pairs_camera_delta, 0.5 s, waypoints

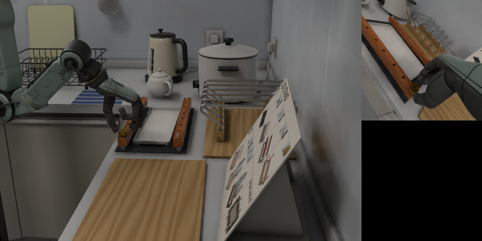R -171 16 1394, 2 94 35, 96 -12 27, 35, tips 19 29 149, 30 84 150, 8 84 150, -13 48 80. Base. Camera 583, -1 -94 -35

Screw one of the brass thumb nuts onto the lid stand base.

position x=-8 y=+10 z=+13 rotation rx=+0.0 ry=-0.1 rz=+0.2 grip=-1 thumb thumb_x=+0 thumb_y=+0 thumb_z=+0 index index_x=+1 index_y=+0 index_z=+0 middle middle_x=+0 middle_y=+0 middle_z=+1 ring ring_x=+0 ring_y=+0 ring_z=+0 | base forward=+0 left=+0 turn_left=+0.0
